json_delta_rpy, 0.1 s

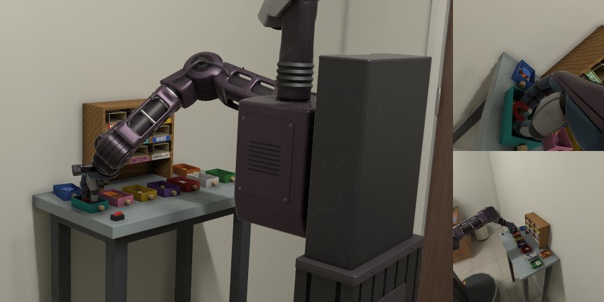R 571 22 869, 24 -11 -97, 88 -39 26, 25, tips 13 19 105, 20 57 105, 5 57 106, -8 36 47, -18 35 43. Base. Camera -572 975 1297, 61 -77 -20, -78 -63 5

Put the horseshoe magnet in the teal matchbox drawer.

{"arm": {"position": {"x": -0.3, "y": 0.0, "z": 6.1}, "grip": 0.40, "thumb": {"thumb_x": 0.1, "thumb_y": -1.3, "thumb_z": 0.0}, "index": {"index_x": 0.1, "index_y": 1.4, "index_z": 0.1}, "middle": {"middle_x": 0.0, "middle_y": 1.4, "middle_z": 0.1}}}
